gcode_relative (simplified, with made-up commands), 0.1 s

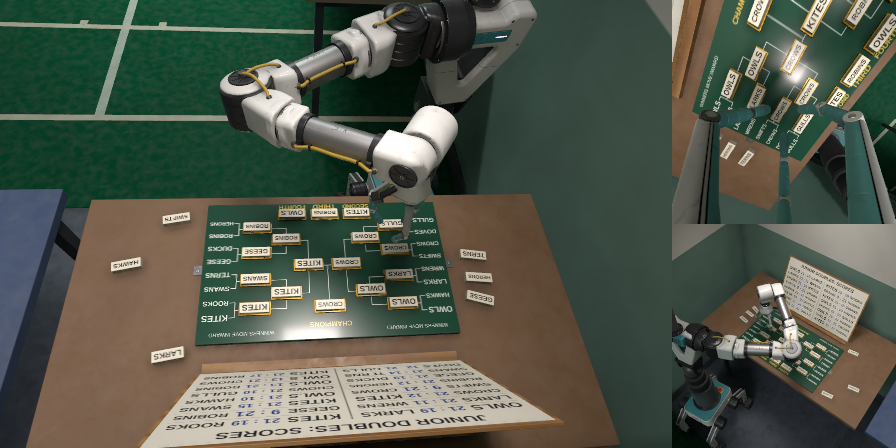R 426 -302 948, 2 -1 -100, -98 19 -2, 48, tips 0 -30 199, 26 16 200, -27 16 199. Base. Camera 825 -595 1743, -47 18 -87, 24 97 8

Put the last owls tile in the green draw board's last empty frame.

G91 G1 X-0.8 Y0.0 Z-0.1 A0.0 B0.0 C0.0 S48.2
